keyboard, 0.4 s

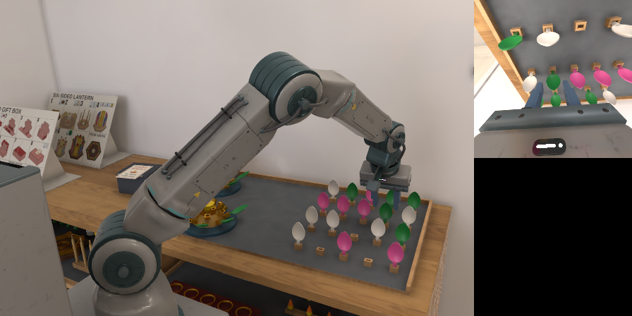R 355 482 962, 19 92 34, -87 0 49, 39. Base. Camera 568, -2 33 94, 100 5 0

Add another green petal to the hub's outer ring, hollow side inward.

> d1 f4 w1
